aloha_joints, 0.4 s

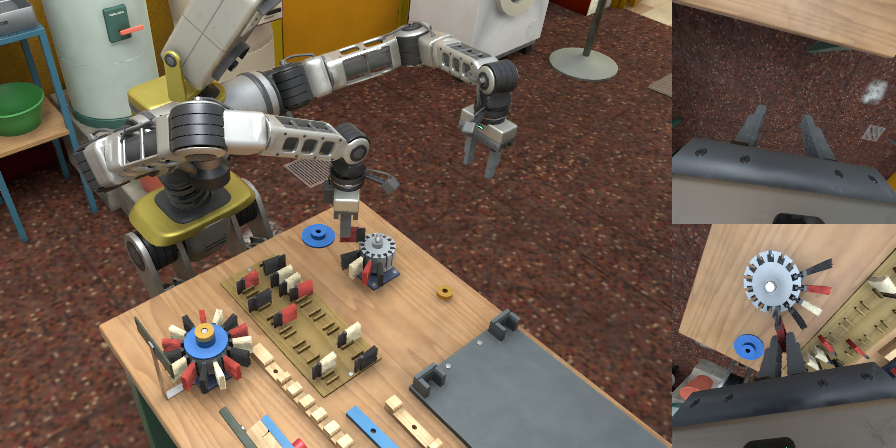R joints 126 -11 -116 86 -48 66 33, 357 112 125, 0 0 -100, 72 -70 0, 8. L joints 120 68 -108 86 -79 101 -76, 441 420 186, 0 0 -100, -100 7 0, 50. Torso joints 397. Base. Camera 1052 -566 1010, -54 51 -67, 67 74 2
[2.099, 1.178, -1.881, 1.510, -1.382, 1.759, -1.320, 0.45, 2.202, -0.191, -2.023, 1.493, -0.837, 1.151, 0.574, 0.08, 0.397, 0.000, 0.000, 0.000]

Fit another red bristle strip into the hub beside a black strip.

[2.099, 1.179, -1.881, 1.510, -1.382, 1.759, -1.320, 0.45, 2.182, -0.198, -2.047, 1.507, -0.854, 1.116, 0.600, 0.00, 0.397, 0.000, 0.000, 0.000]
